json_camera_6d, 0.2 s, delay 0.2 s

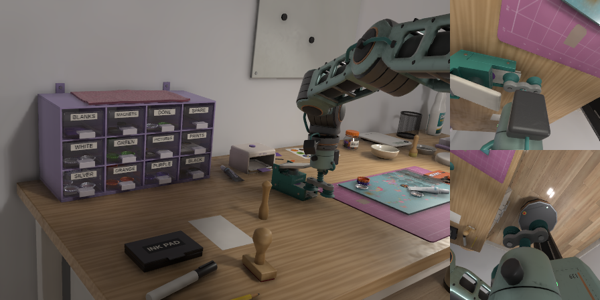R 524 -114 702, -9 96 27, 99 12 -11, 40. L 217 97 1050, -3 97 22, 70 18 -69, 0. Camera 387, 9 -96 -27
{"right": {"position": [0.524, -0.114, 0.702], "rotation": [0.140, -0.260, 0.955, 0.986, 0.123, -0.112], "gripper": 0.040}, "left": {"position": [0.217, 0.097, 1.050], "rotation": [0.716, -0.132, 0.685, 0.697, 0.181, -0.694], "gripper": 0.000}}

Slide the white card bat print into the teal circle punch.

{"right": {"position": [0.524, -0.114, 0.702], "rotation": [0.141, -0.260, 0.955, 0.986, 0.122, -0.112], "gripper": 0.040}, "left": {"position": [0.211, 0.095, 1.056], "rotation": [0.716, -0.134, 0.685, 0.697, 0.179, -0.694], "gripper": 0.000}}
